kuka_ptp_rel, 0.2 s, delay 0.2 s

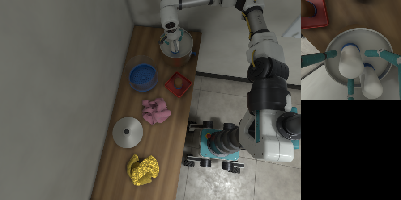R joints 31 82 -31 101 -103 97 -95, 398 -502 195, -7 -13 -99, 34 -94 10, 69, tips 0 -40 200, 36 20 200, -35 20 199. Torso joints 443. Base. Camera 325 131 1276, 15 -25 -96, -98 -13 -12

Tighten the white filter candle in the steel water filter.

PTP_REL {A1 -1.38, A2 2.27, A3 -0.50, A4 -0.52, A5 3.56, A6 -3.91, A7 -19.79}
GRIP(68.3)
